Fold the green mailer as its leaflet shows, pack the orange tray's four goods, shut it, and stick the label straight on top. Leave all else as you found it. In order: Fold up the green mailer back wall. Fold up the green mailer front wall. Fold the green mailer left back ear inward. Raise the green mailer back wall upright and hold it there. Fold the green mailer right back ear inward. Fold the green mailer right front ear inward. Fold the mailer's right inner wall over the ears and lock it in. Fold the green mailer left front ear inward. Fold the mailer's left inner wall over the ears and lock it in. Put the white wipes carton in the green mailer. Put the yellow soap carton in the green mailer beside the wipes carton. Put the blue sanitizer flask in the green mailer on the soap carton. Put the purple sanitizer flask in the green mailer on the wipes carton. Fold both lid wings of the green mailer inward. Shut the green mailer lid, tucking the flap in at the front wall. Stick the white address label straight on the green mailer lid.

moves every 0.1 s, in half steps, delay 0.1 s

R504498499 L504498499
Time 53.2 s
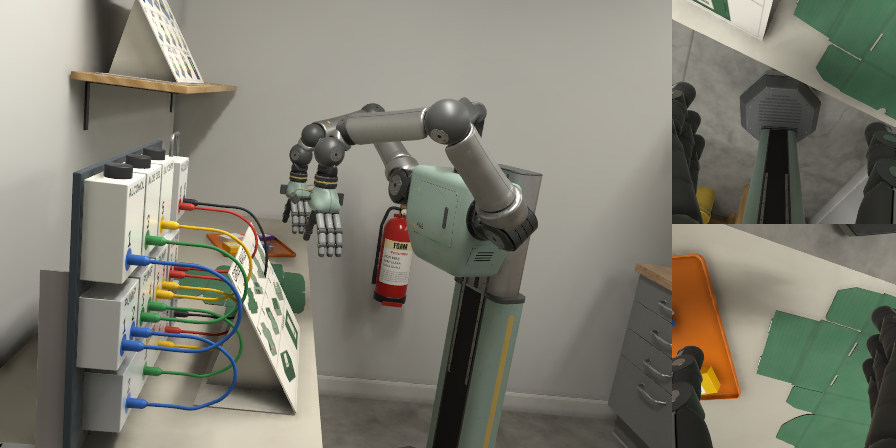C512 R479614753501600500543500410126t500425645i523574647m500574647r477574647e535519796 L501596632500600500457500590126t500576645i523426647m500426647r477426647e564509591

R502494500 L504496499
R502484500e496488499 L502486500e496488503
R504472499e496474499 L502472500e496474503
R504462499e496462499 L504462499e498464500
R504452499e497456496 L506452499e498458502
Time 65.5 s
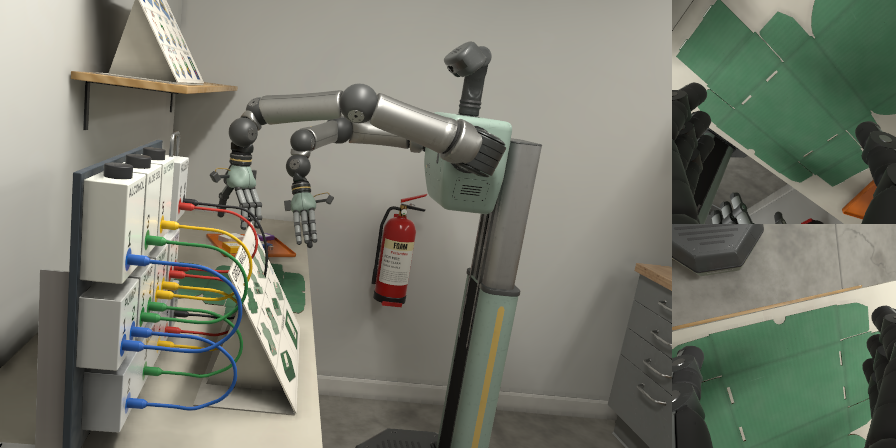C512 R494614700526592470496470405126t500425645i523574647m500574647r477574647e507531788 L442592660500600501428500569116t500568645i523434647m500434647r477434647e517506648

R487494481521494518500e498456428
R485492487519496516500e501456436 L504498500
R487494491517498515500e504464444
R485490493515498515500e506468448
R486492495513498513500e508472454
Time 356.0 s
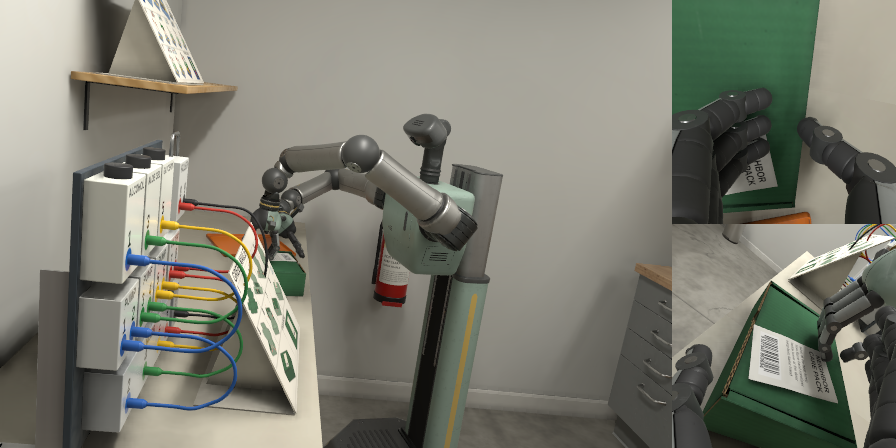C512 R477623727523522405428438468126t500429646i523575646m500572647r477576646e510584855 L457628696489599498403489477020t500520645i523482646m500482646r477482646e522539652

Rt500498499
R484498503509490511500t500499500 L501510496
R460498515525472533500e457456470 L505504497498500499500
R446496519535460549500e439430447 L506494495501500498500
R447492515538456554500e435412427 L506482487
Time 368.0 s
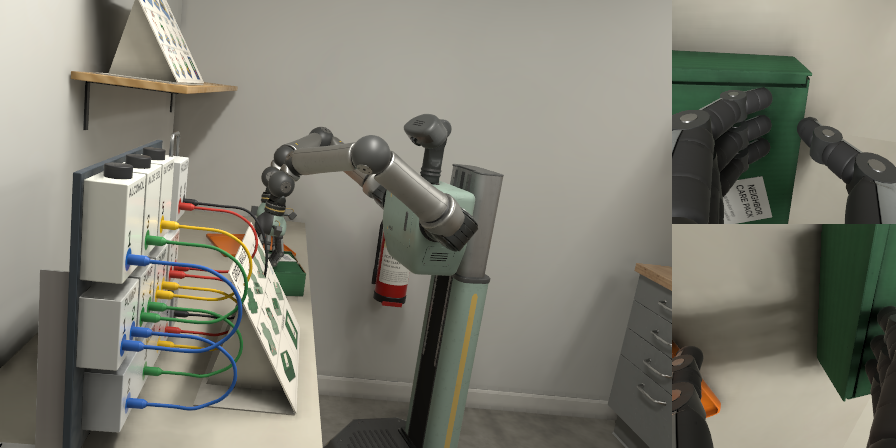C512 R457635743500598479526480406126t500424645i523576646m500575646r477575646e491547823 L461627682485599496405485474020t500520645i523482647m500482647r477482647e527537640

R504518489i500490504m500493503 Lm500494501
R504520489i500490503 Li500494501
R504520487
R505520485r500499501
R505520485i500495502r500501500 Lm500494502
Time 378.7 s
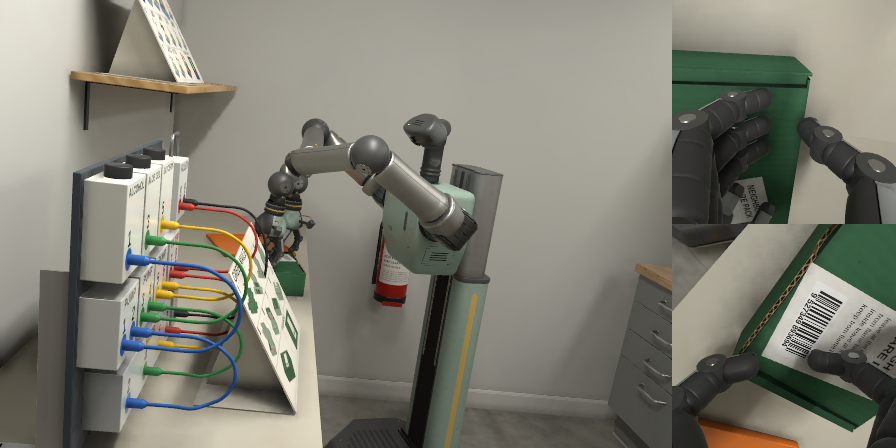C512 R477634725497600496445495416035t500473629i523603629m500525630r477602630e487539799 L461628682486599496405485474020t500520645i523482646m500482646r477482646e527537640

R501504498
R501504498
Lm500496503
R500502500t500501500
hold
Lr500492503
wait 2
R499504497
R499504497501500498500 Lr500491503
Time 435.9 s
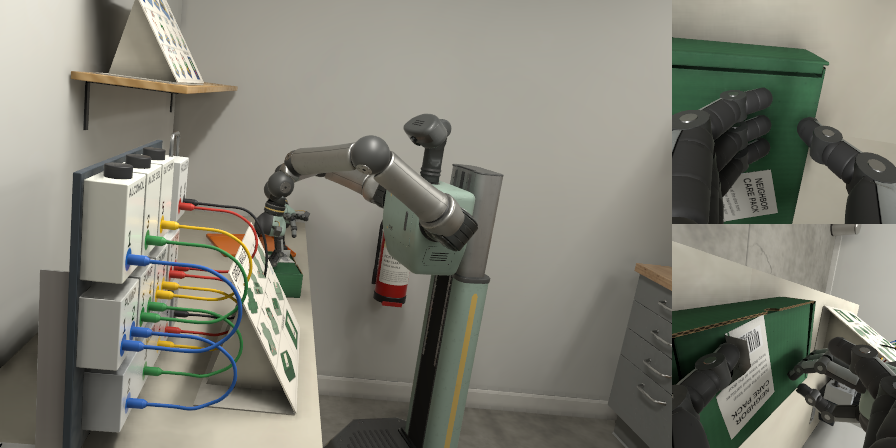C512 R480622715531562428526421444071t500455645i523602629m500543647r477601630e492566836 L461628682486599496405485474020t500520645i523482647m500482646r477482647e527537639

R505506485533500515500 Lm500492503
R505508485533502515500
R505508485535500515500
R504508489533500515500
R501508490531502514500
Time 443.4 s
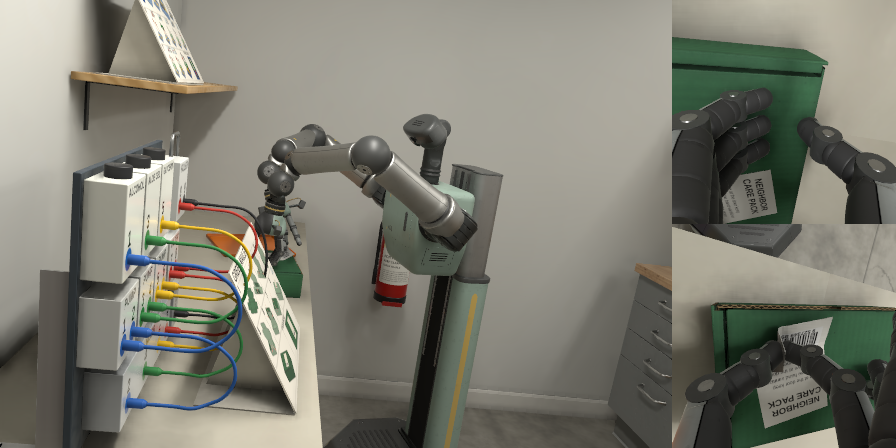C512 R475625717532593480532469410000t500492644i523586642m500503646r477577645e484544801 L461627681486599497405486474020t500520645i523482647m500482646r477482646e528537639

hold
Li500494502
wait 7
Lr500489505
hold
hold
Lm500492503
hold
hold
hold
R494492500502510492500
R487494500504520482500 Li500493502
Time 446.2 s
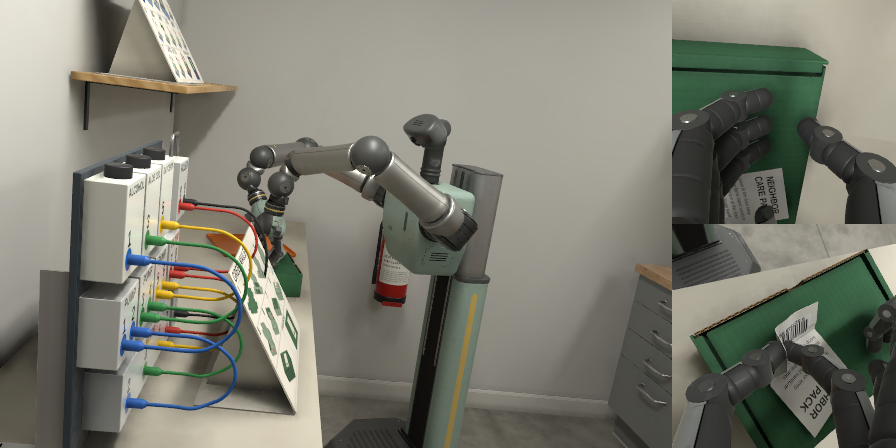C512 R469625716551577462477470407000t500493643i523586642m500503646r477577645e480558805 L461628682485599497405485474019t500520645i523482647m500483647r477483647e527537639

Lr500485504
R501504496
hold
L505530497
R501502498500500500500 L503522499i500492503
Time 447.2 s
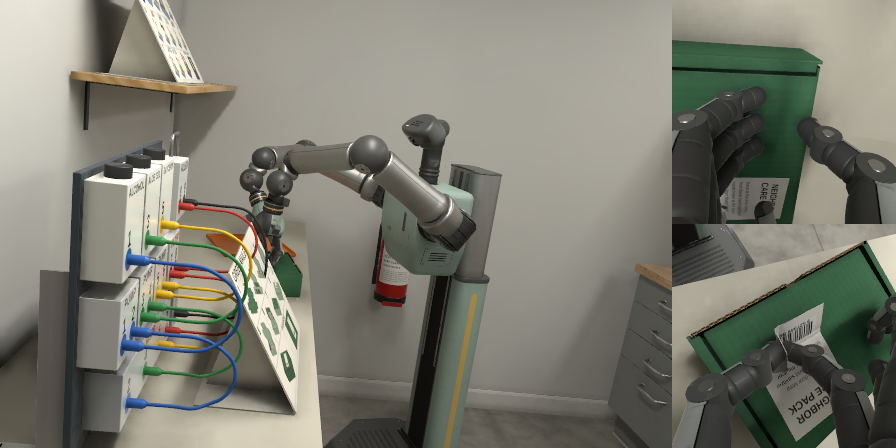C512 R469626716545580460477467409000t500493643i523586642m500503646r477577645e481558810 L460627681486599496405485474027t500520645i523476649m500475649r477474649e528537640

R522498496492500539500 L486482491502500492500i500506498m500507498r500508498
R520502496492500539500 L482486496502500492500i500506498m500508498r500512497
R521504494491498541500 L482490503502500494500m500506498r500511497
R521506494492498537500 L485494508501500496500i500502499
R514502496495498523500 Lm500502499
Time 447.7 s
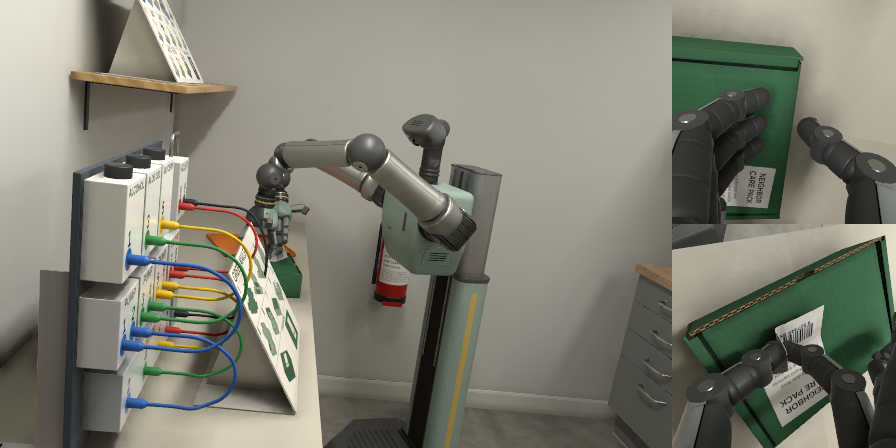C512 R474627716514587453493454412000t500493643i523586642m500503646r477577645e486558822 L456623680493600498404493474022t500520645i523481647m500480647r477479647e526536645

hold
L503500499r500501500
hold
R503500499
hold
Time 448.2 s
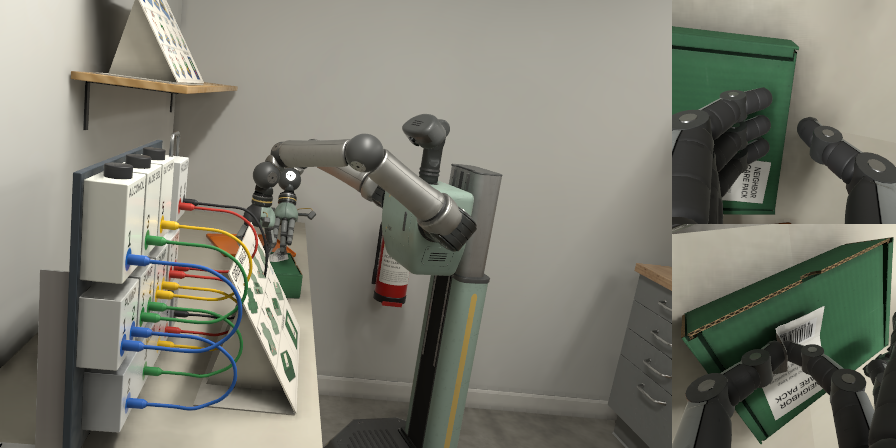C512 R475627715505587451498451413000t500493643i523586642m500503646r477577645e487558824 L455622681494600498404493474020t500520645i523482647m500482647r477482647e525537647

R505500497
hold
hold
hold
L506508494500504500500
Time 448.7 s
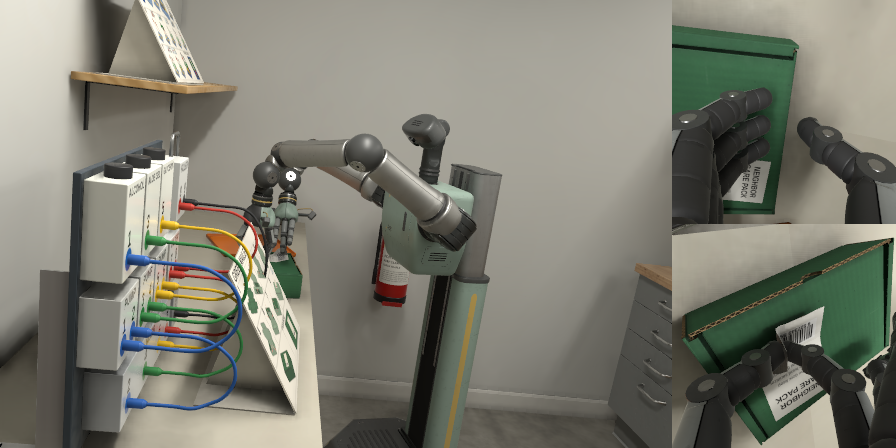C512 R475627715505587451498451413000t500493643i523586642m500503646r477577645e487558824 L455622681494600498404493474020t500520645i523482647m500482647r477482647e525537647

L512518489502508501500
L511522491
L506518495
L503514499
L504512501
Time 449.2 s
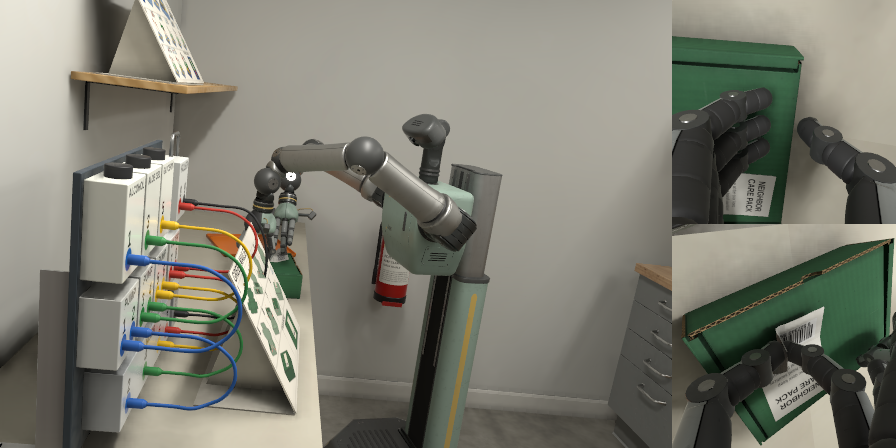C512 R475627715505587451498451413000t500493643i523586642m500503646r477577645e487558824 L456627679493600499403493477020t500520645i523482647m500482647r477482647e525539644

L504510501
L503510499
R503500497
R504500495 Lm500499501
R504498493t500525485m500459465
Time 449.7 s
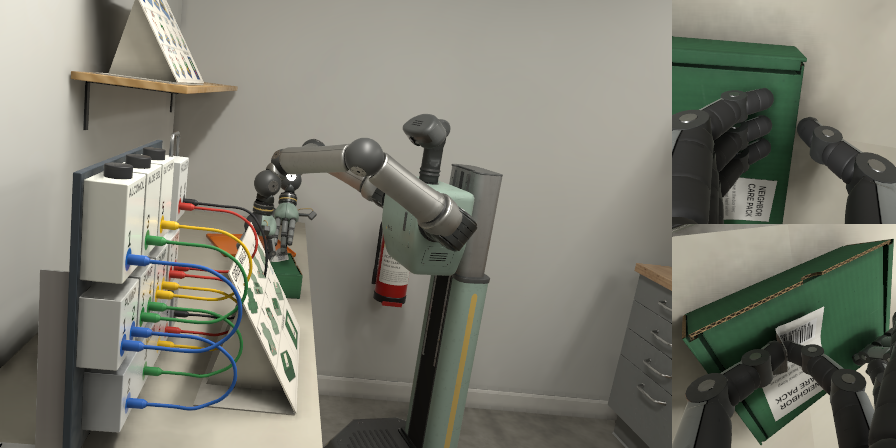C512 R475627715505587451498451413000t500493643i523586642m500503646r477577645e487558824 L456628679494600499403494477019t500520645i523483646m500483646r477483646e524539643

R503498490 Li500498501r500498501
R502498492
Lm500498501
hold
hold
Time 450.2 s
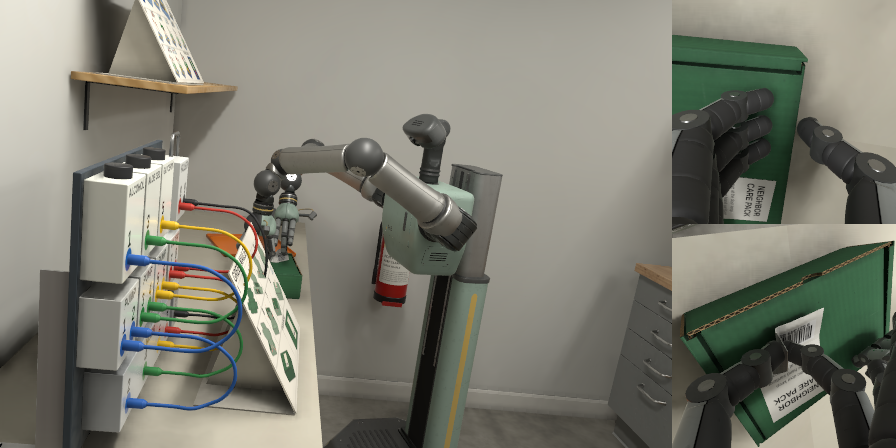C512 R476627714505587452498452413000t500493643i523586642m500503646r477577645e486558823 L456628679494600499403494477019t500520645i523483646m500483646r477483646e524539643

R495496503495504484500 Li500497501r500498501
R487494508489508467500e504522520 Li500497502
R484496510487510462500e504528522 Lm500497502
R485498508487512462500e501532517 Lr500497502
R487498507487514462500 Li500496502
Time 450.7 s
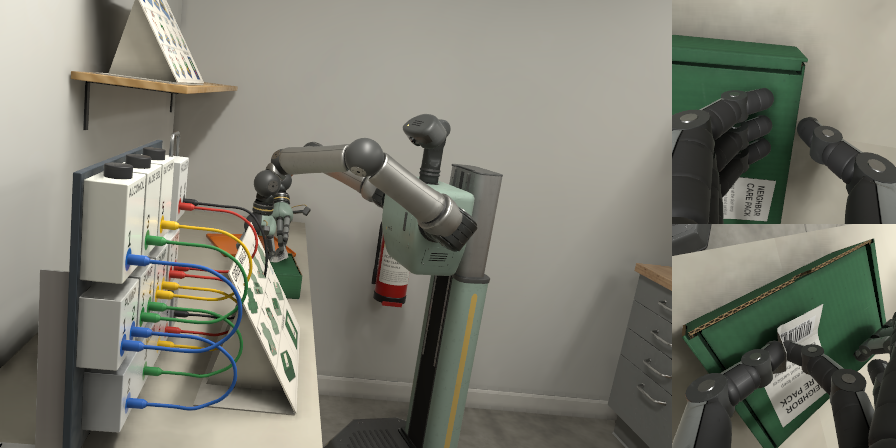C512 R474626715522580444482447417000t500493643i523586642m500503646r477577645e487564827 L456628679494600499403494477019t500520645i523483646m500483646r477482646e524539643

R487498507487516462500
R487500507489516461500
R487500507491516463500 Li500496501m500497501r500497501
R492500504491512474500
R497500501495508488500
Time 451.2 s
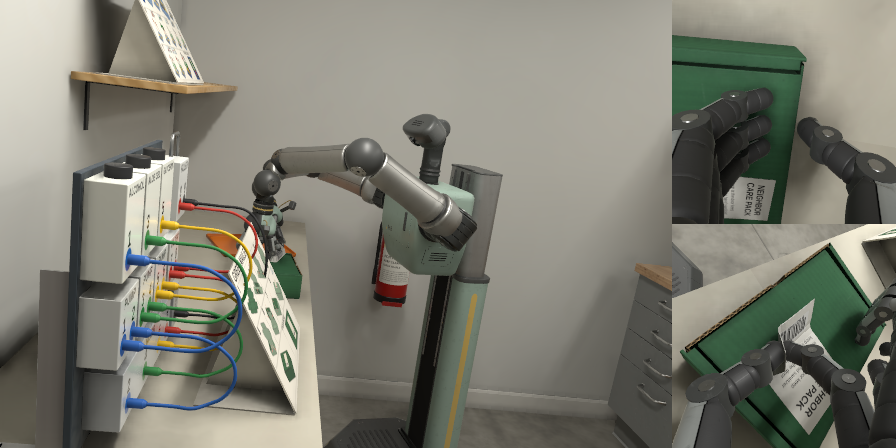C512 R471626716537565433455450426000t500493644i523586642m500503646r477577645e487572830 L456628679494600499403493477020t500520645i523482647m500482647r477482647e524539643

R501500498
R501500496500500500500 Lm500497501
R501498496
hold
Lm500496501
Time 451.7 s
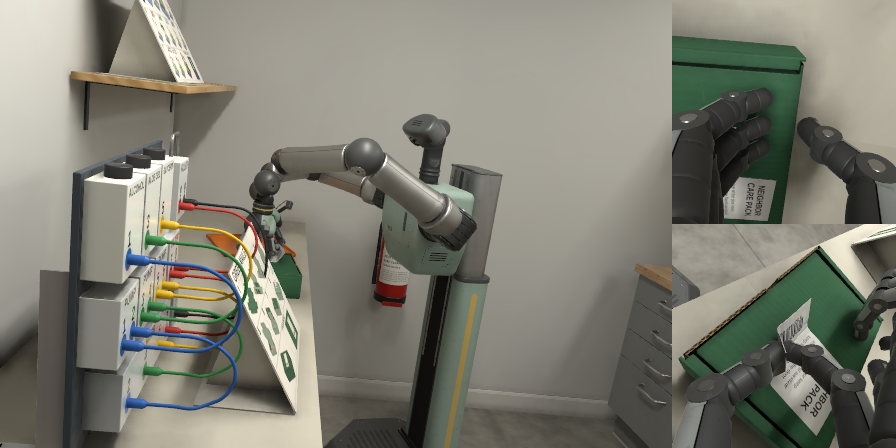C512 R471626716539561431450451429000t500493644i523586642m500503646r477577645e487574831 L456628679494600499403493477020t500520645i523482647m500482647r477482647e524539643

Li500496501
hold
R504500495m500458464
R504500493500498500500
R503498490500496500500 Lr500497501
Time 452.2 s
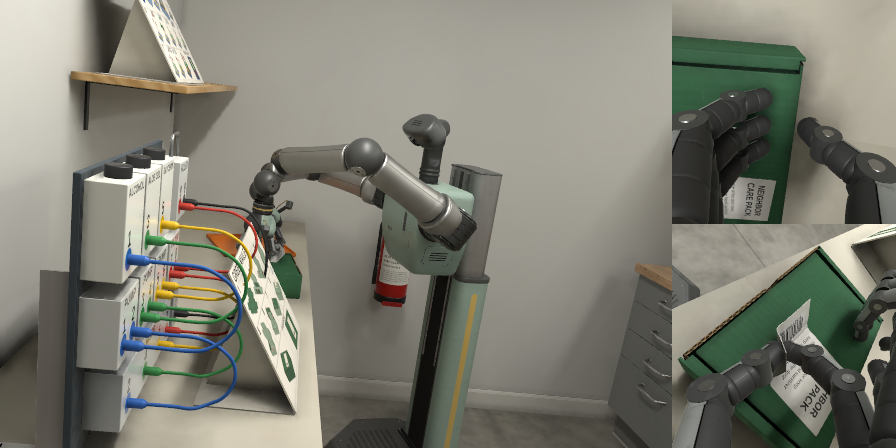C512 R471626716539561431450451428000t500493644i523586642m500503646r477577645e487574831 L456628679494600499403493477020t500520645i523482646m500482646r477482647e524539643

R504498489
hold
Lr500497501
hold
hold
R502498501497506503500 L504512499i500496502
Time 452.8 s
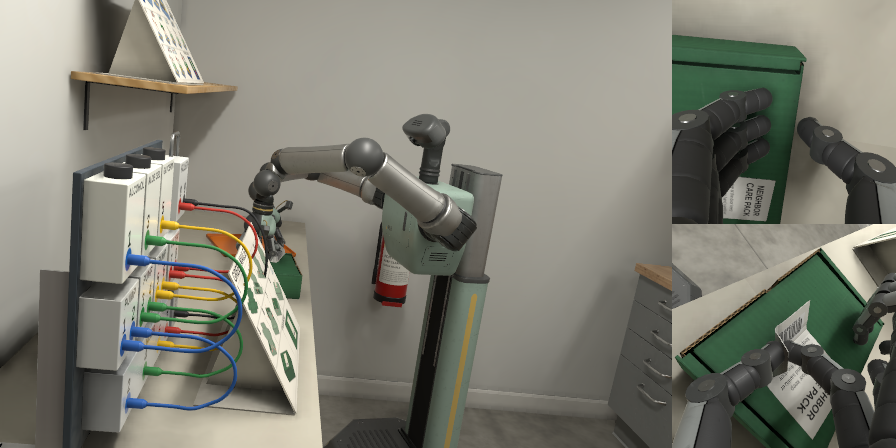C512 R471626715540561432451451428000t500493644i523586642m500503646r477577645e487574830 L456628679494600499403493477020t500520645i523482646m500482646r477482646e524539643

R502496507496512505500 L504514499
R502494507496512507500 L504516499
R501492504493508510500 L503518499
R501490504491508516500 L503520499m500496502
R501490504490510518500 L503522499
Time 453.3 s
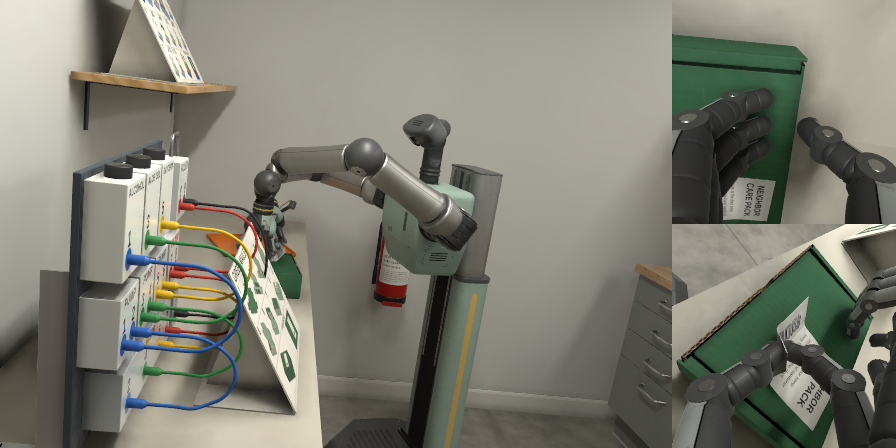C512 R471625716531560426449444434000t500493644i523586642m500503646r477577645e492576837 L456628679494600499403493477020t500520645i523482646m500482646r477482646e524540644

R501492504488512517500
R499494504489512515500 Lr500496502
R499494504489510515500 Lm500495502
R497492503491506514500 Li500494502
R497494503495504509500
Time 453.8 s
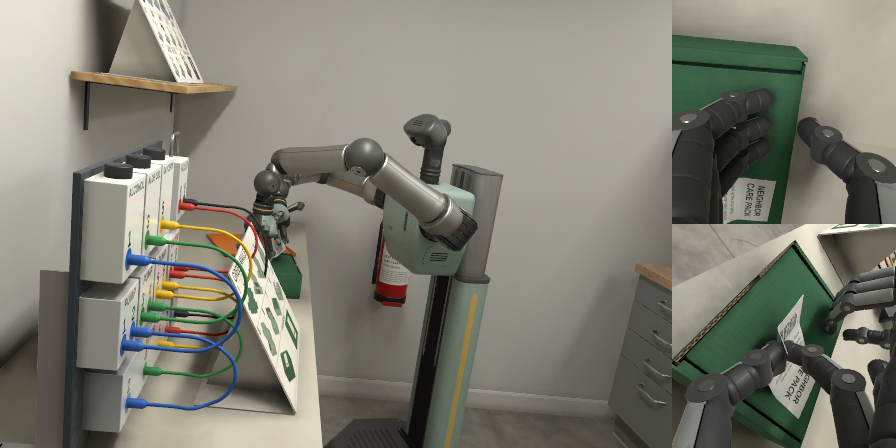C512 R472622716516555418453432445000t500493644i523586642m500503646r477577645e497578844 L456628679494600499403494477019t500520645i523483646m500483646r477483646e524540644

R497496501498502506500 L503522499r500495502
R497498501 Li500494503m500494503
R497498501
Li500493503r500495503
hold
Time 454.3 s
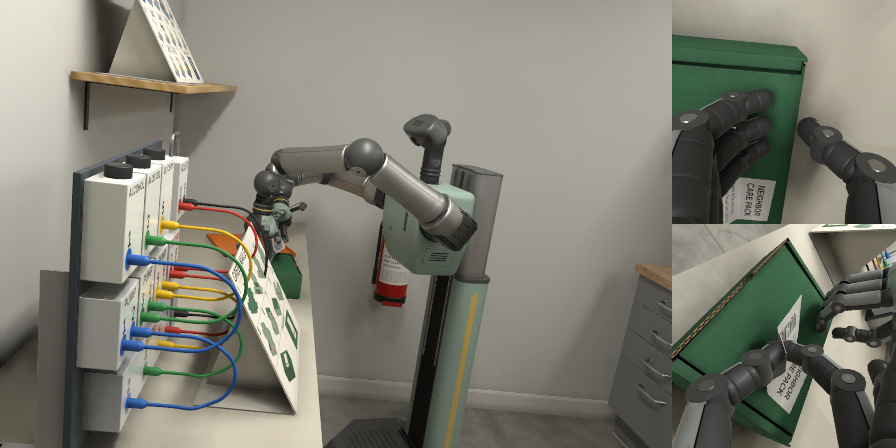C512 R471621717512554416455428447000t500493644i523586642m500503646r477577645e499579845 L456628679494600499403494477019t500520645i523483646m500483646r477482646e524540644

hold
R498498499 L503524499
R497494497501500496500 Lm500494503r500495502
R495492496502500492500e492490493
R495492494502500492500e492486493 Li500493503m500493502r500494502
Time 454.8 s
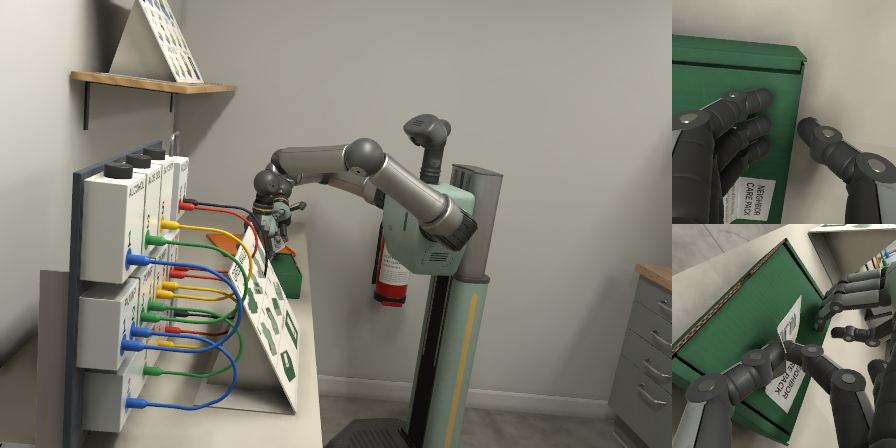C512 R471620716513554417454429447000t500493644i523586642m500503646r477577645e498578845 L456628679494600499403494477020t500520645i523482646m500482647r477482647e524540644

R495490494502500492500e491492489
R495492496503500490500
hold
R501500498
hold
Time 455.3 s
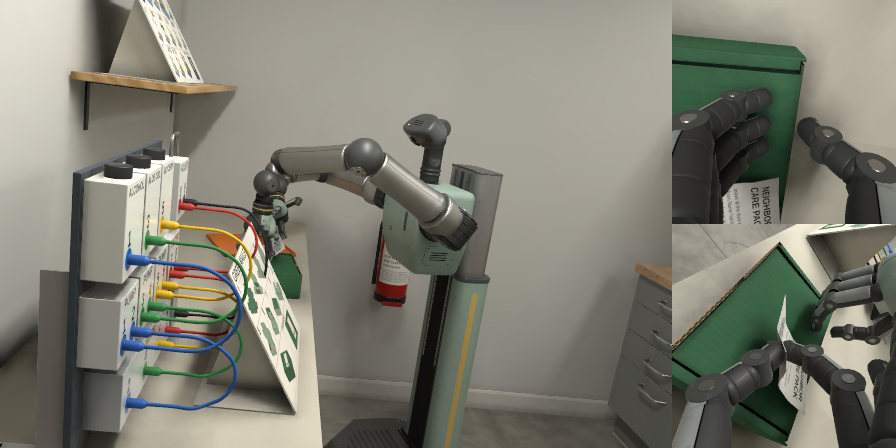C512 R469619716516554418449433446000t500493644i523586642m500503646r477577645e496577843 L456628679494600499403494477020t500520645i523482647m500482647r477482647e524540644

hold
Rm500458463
hold
hold
R499498497
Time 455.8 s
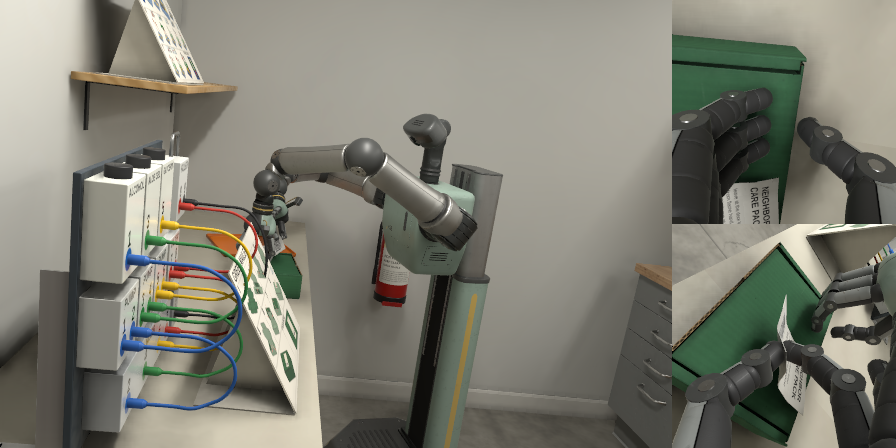C512 R470619716516554418449433446000t500493644i523586642m500503646r477577645e496577843 L456628679494600499403494477020t500520645i523482647m500482647r477482647e524540644

hold
Li500493502
hold
hold
R505492497487508502500 L504522499500502500500i500493503
R508486496474516504500 L505520497500504500500
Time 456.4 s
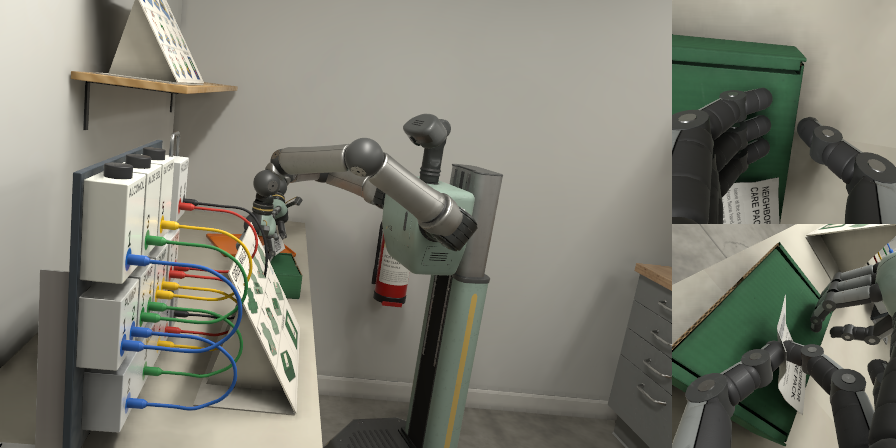C512 R469618716516554418450433446000t500493644i523586642m500503646r477577645e496577843 L456628679494600499403494477020t500520645i523482646m500482646r477482646e524540644

R509488497469518505500 L505518497497504501500i500493503m500494503
R510494495469518505500 L505516497
R511500493469518505500 L505514497
R509502490469518505500 L505512497
R510502488467516504500 L505512497i500494502
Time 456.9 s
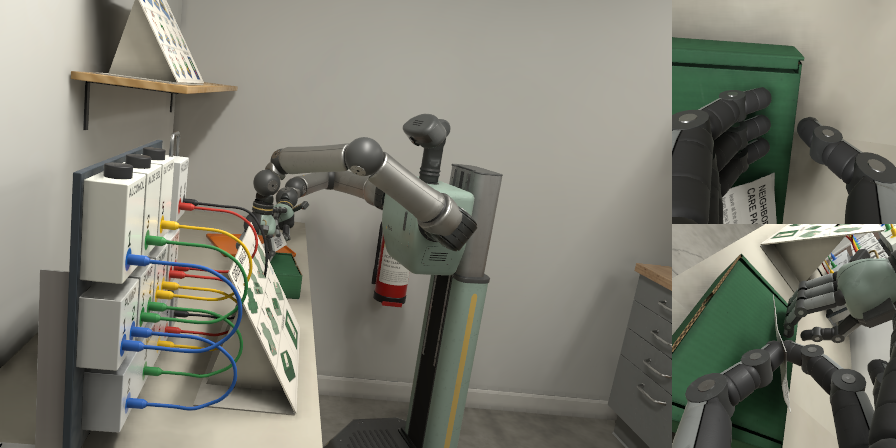C512 R471616714498528404446419478000t500493644i523586642m500503646r477577645e507586853 L456628679494600498402493480021t500520645i523481647m500481647r477481647e524539644

R509502490470514503500 L505512497
R506502494480510502500 Lr500496502
Li500495501
Lm500495501r500496501
Li500496501
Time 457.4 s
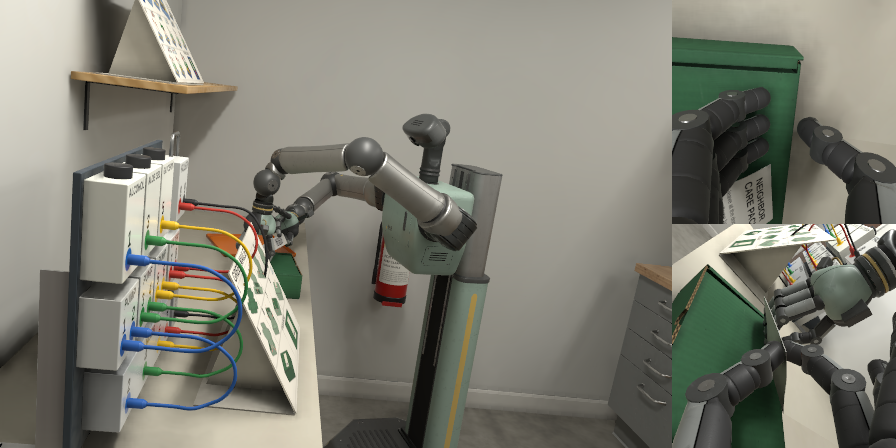C512 R472616713489510401446416497000t500493644i523586642m500503646r477577645e508590853 L456628679493600498402493480021t500520645i523480647m500481647r477481647e524539644

L505512497500500500500r500497501
Li500497501m500496501
R501500496497502497500
R502504494492504491500 Li500498501r500497501
R504508495487508488500t500524486m500458462
R503506497483514486500 Li500498501
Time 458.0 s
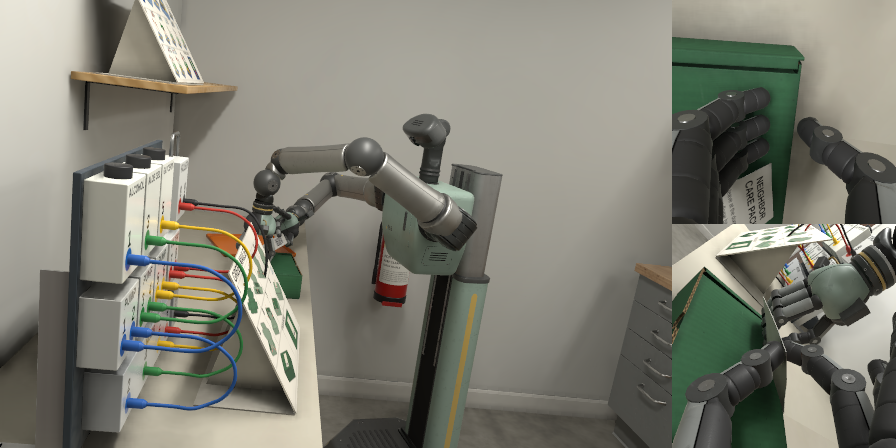C512 R472616712487506401443418502000t500493644i523586642m500503646r477577645e508592853 L456628679494600499402493480021t500520645i523480647m500481647r477481647e524539643

R505508497487512489500 Lr500497501
R507510498 Li500499501m500497501
R508514501504496501500
R508514501511490504500
R506512500518484504500 Li500499501r500497501
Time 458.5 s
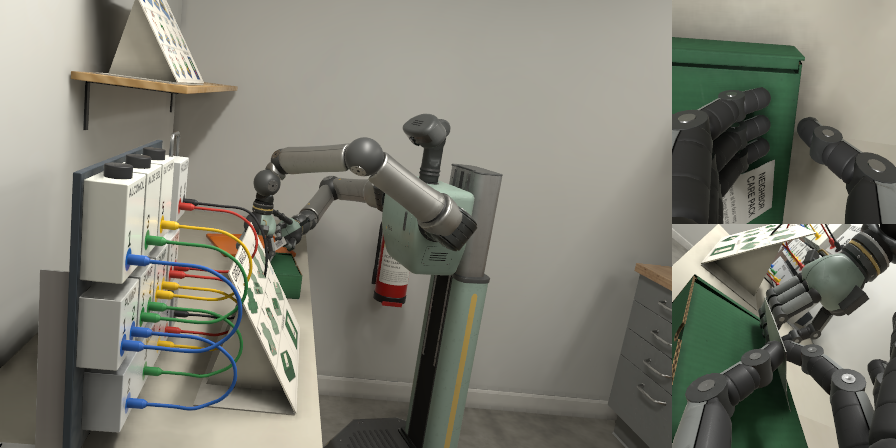C512 R473619712483501402438422510000t500493644i523586642m500503646r477577645e508594853 L456628679494600499402493479021t500520645i523481647m500481647r477482647e524539644

R507510498522480505500
R503510497525478506500e484476491 Li500500501
R501512496526478504500e478474485
R501508496522482503500
hold
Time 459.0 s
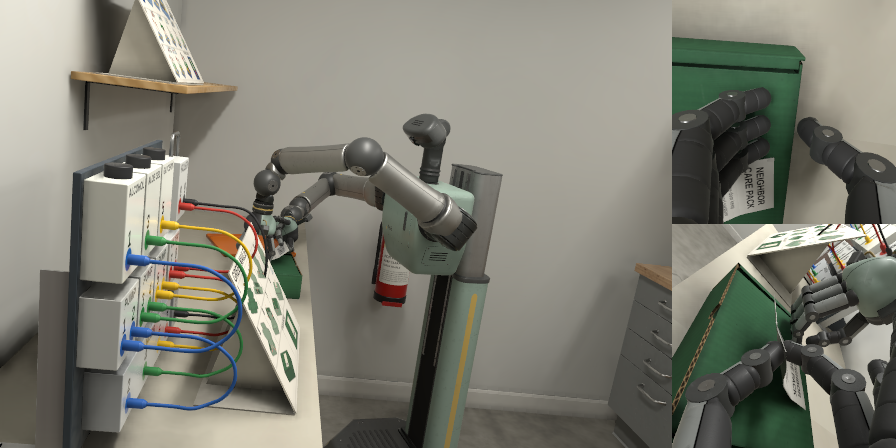C512 R475623712502522403443420481000t500493644i523586642m500503646r477577645e504588851 L456628679494600499402494479021t500520645i523481647m500482647r477482647e524539644

Lr500497500
Li500501500
Lm500497500
R503502499503496503500 Lr500499501
R503508497509492505500 Lm500497501
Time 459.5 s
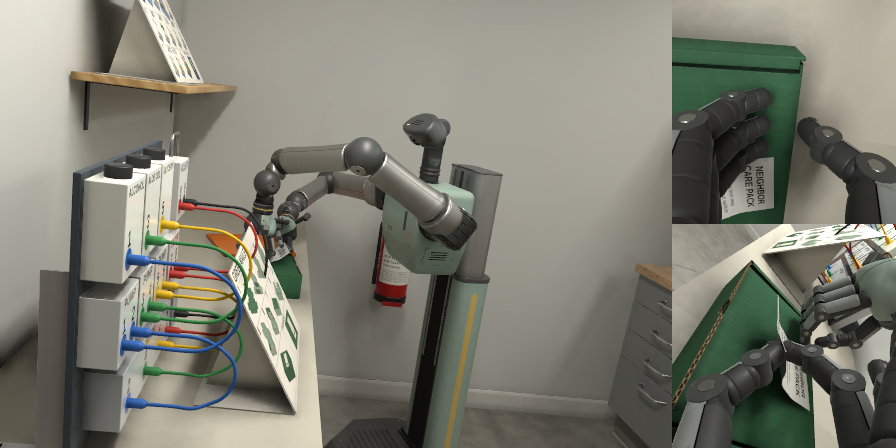C512 R475623712503525403444420477000t500493644i523586642m500503646r477577645e504588850 L456628680494600498402494479020t500520645i523481647m500482646r477481646e524539644

R500512494515488507500
R500512494520480509500 Lr500499501
R500510494526476510500 Lm500498501
R501508492529476513500
R501506490532474518500 Lm500499501
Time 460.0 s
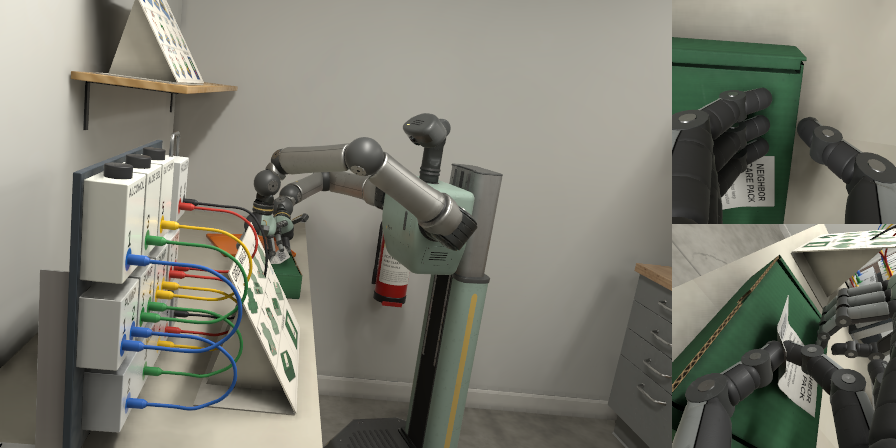C512 R475627711517543411457422454000t500492644i523586642m500503646r477577645e496583843 L456628680494600499402494480021t500520645i523482646m500481646r477481646e524539643

R504504489532474525500e458448447 Lr500500501
R506504487532476531500
R509504486533478536500
R511504487530482537500
R511506485529484541500
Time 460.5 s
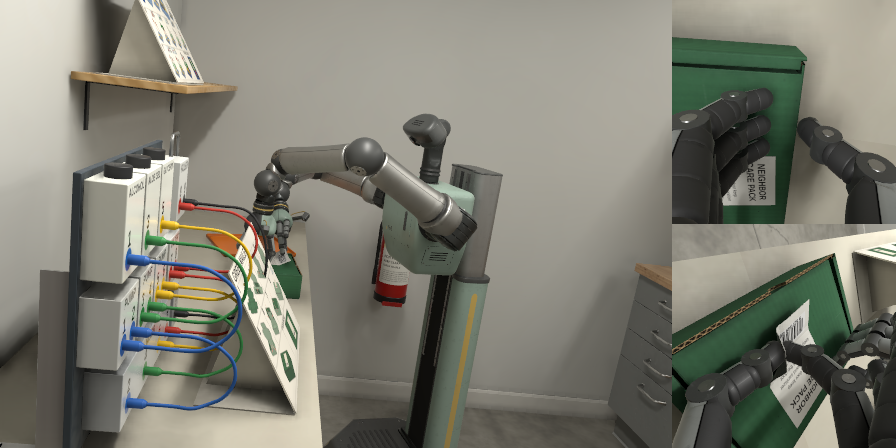C512 R476628710518571432490433427000t500493644i523586642m500503646r477577645e488569830 L456628680494600499402494480020t500520645i523483646m500482646r477482646e524539643

R510506488523488534500
hold
R502504494
Li500498501
Lr500498501
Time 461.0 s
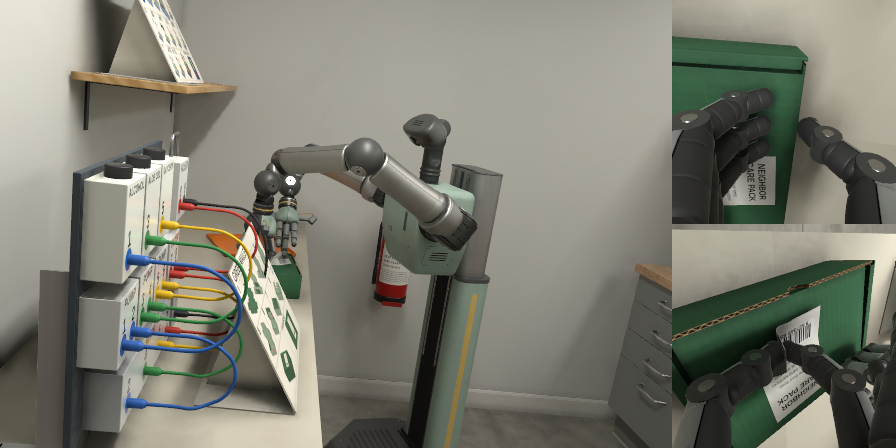C512 R477628710508582443508442419000t500493644i523586642m500503646r477577645e486563825 L456628679494600499402494480020t500520645i523483646m500482646r477482646e524539643

L501508498501500498500
R504504495 L501502498502500494500
R505502497 L497496497502500488500
L492488499502500480500i500498501m500498501
L488484513505500478500i500499500m500500501r500501500
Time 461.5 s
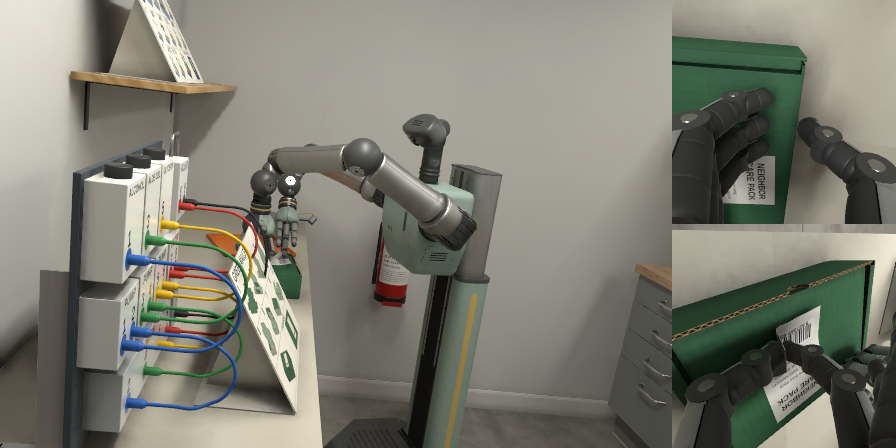C512 R477628710508582443508442419000t500492644i523586642m500503646r477577645e486563825 L456628679499600500402499480021t500520645i523482647m500481647r477481647e523540646

L483488533504500480500i500500499m500501499e471516604
L485492548502500486500i500501499r500501499e480514605
R505500497 L486492558m500501499e487514582
L493498556
L499504550501500504500
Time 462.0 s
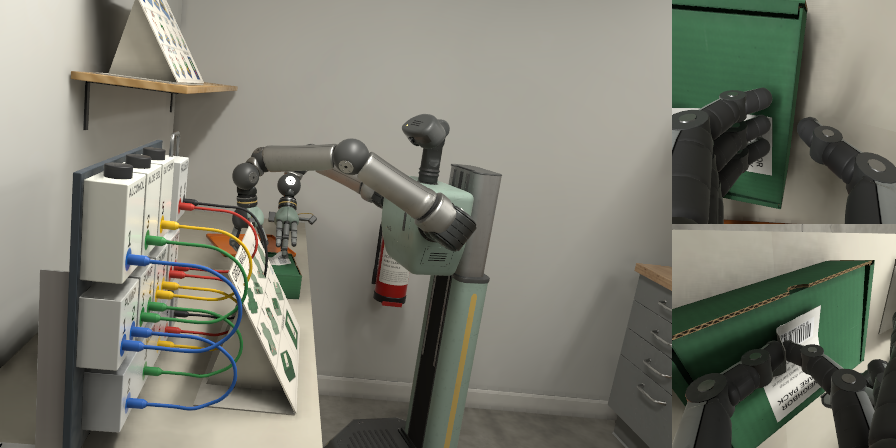C512 R477628710508581443507442419000t500492644i523586642m500503646r477577645e486563825 L451625691514599503403514480020t500520645i523482646m500482647r477482646e517543672

L502508540
L505512523499500504500
L505516510499500504500
L504514501
L504512499
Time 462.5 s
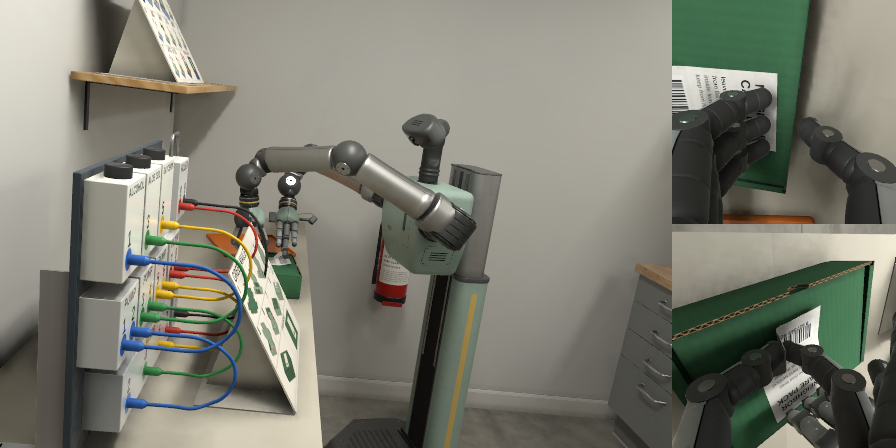C512 R477628709508581442507442419000t500492644i523586642m500503646r477577645e486563825 L451628699511599502403511480020t500520645i523482646m500482647r477482646e516545672

L504512499
L503514499
Lr500499501
Li500499501
hold
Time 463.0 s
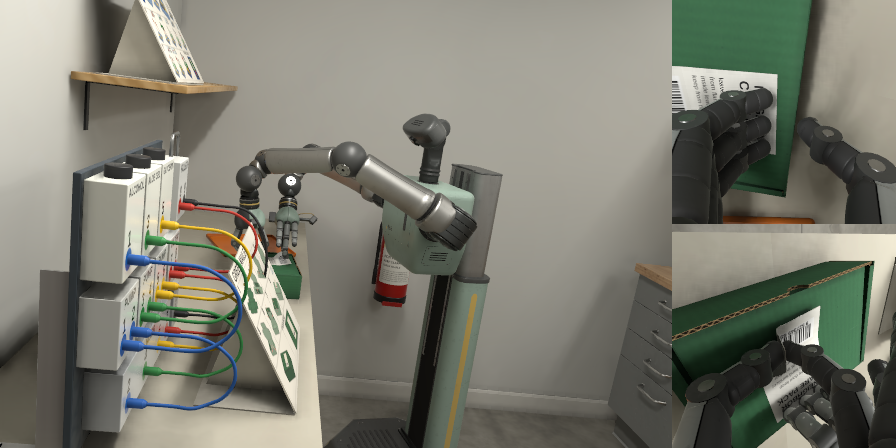C512 R477628709508581442507442419000t500492644i523586642m500503646r477577645e486563825 L451629699511599502403511480020t500520645i523482646m500482646r477483646e516545673

R503500499 Lm500500501
Rt500513494m500475484
Rt500499500m500499500 Lr500499502
Rm500501500 Li500499502
Rt500499500 L503514499m500500502
Rm500500499 Lr500498502
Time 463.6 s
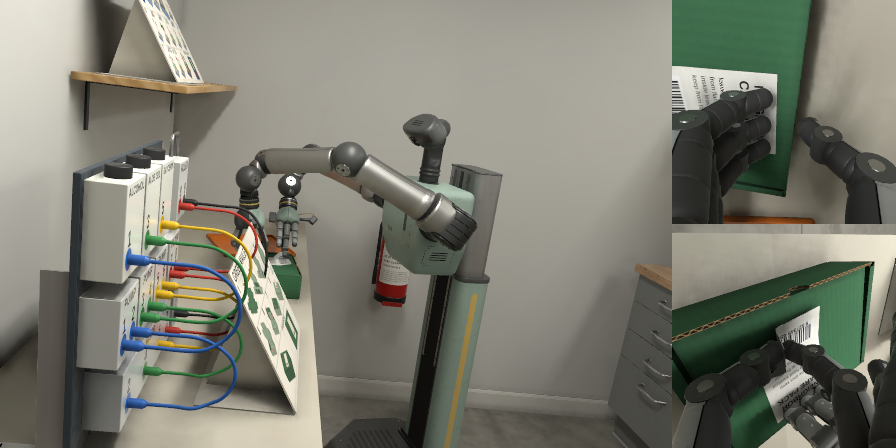C512 R477628710508581442507442419000t500491644i523586642m500505647r477577645e486563825 L451628699511599503403512480020t500520645i523482646m500482646r477483646e516545673

Rt500499500i500501499m500500499r500502499 Lm500499501
Rt500495500i500502499m500505499r500503499
Rt500489500i500509494m500512499r500512494
Rt500484500i500509493m500513500r500514492 Li500498501r500497501
Rt500484500i500506495r500514492
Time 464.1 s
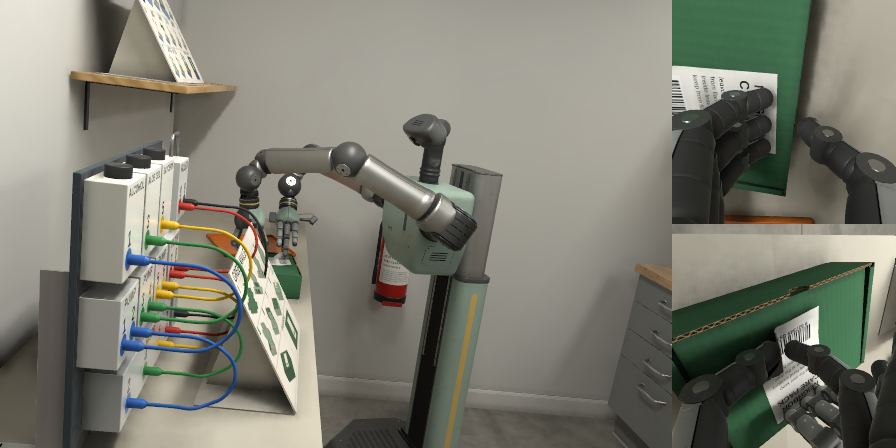C512 R477629709508581442507442419006t500487644i523590640m500510646r477582643e486563825 L451628699511599503403512480020t500520645i523483647m500482647r477483647e516545673

Rt500486500i500504497m500504501r500512492
Rt500488501i500505496r500510493
Rt500489502r500507494 Lr500497501
R502500501i500504497
R503498499t500490503i500504497 Li500498501
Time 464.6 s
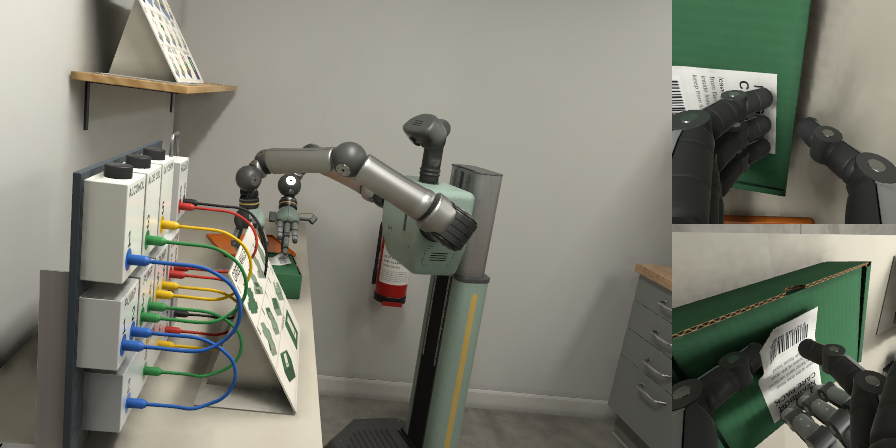C512 R477628709508581442508442419025t500477643i523595636m500519647r477601631e486563825 L451628699511599503403512480020t500520645i523482647m500482647r477482647e516545673

R503498497 Lm500499501
Rt500492503i500504496
R501500498i500504496
R501498498t500494503 Lr500496501
R501498498t500495502i500505496
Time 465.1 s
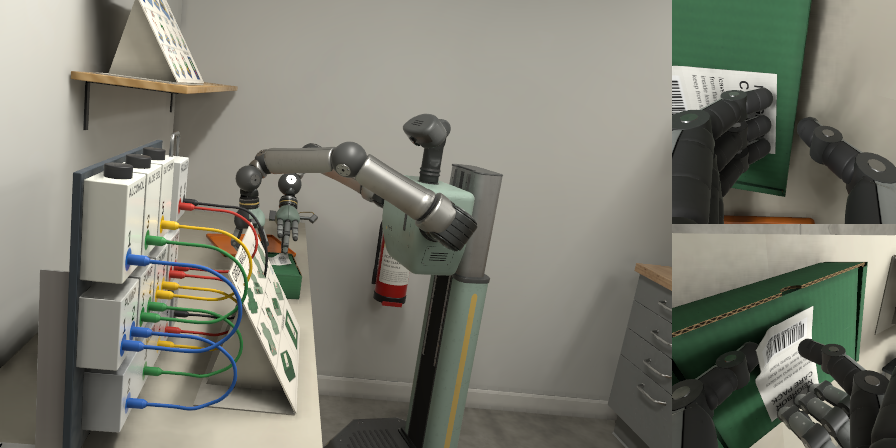C512 R477627708508581442507442419029t500473645i523598634m500519647r477602629e486562824 L451628699511599502403512480020t500520645i523482647m500482647r477482647e516545673

Rt500497502 Li500497501m500498501
Rt500498501i500503497
Rt500499501i500503497
Rt500500501i500503497
Rt500501500i500503498
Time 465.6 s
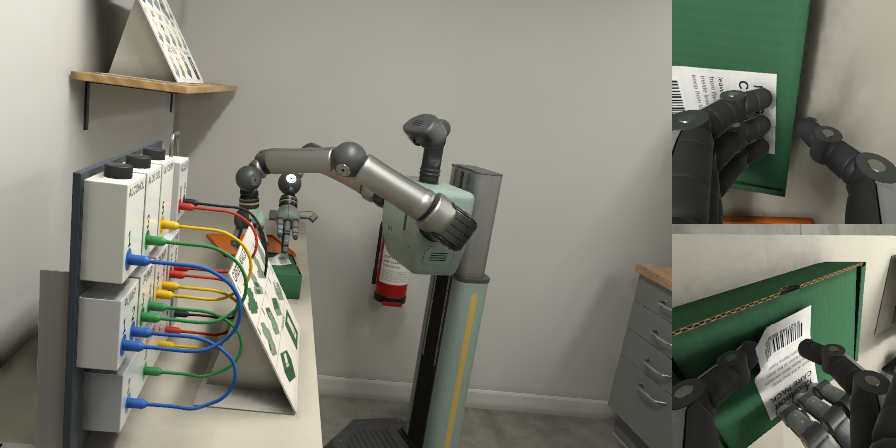C512 R477626709508581442507442419029t500473646i523599632m500519647r477602629e486562824 L451628699511599502403512480020t500520645i523482647m500482647r477481646e516545673

R500500500
R500498506t500501499i500503497
R498496512t500502499i500502498 Lm500499501r500498501
R499494516t500502499
R496496518t500503499e510496516 Li500498501
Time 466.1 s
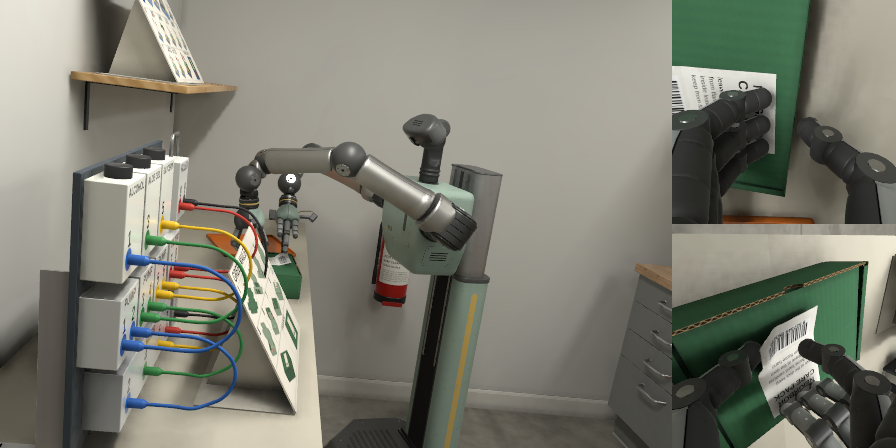C512 R477626710508581442507442419027t500474646i523602630m500519647r477602629e486563825 L451628699511599502403512480021t500520645i523482646m500481647r477481646e516545673

R496498518t500504500
R498498514t500504500
hold
hold
hold
